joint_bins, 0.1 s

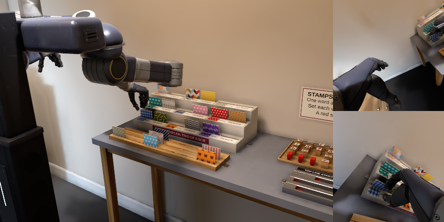R joints 7 74 -94 83 29 -87 97, 555 7 114, 13 -3 -99, 95 -27 14, 14, tips 15 32 124, 23 61 126, 7 62 125, -10 41 63, -22 39 57. L joints -24 109 70 121 -80 -102 -96, 372 351 320, 0 0 -100, -100 0 0, 96, tips 15 12 123, 21 -106 124, 4 -106 125, -13 -107 122, -28 -104 102. Torso joints 573. Base. Camera -626 -808 589, 82 47 -33, 48 -88 -5

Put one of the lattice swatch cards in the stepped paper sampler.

129 126 126 143 128 120 135 39 128 128 128 128 127 128 128 128 128 128 128 128 128 128 128 128 129 127 127 127 128 129 255 128 128 128 128 128 128 128 128 128 128 128 128 128 128 128 127 128 128 128
